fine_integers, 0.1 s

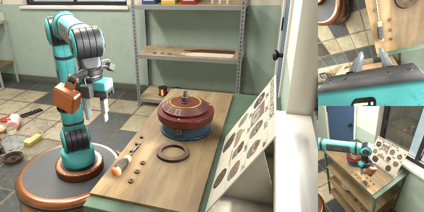R 455 -534 206, 0 0 -100, 99 -12 0, 45. Base. Camera 832 -1323 620, -21 89 -41, 98 21 -4
45544,-53434,20560,23498,20845,81,4497,0,0,0

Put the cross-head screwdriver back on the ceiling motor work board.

done
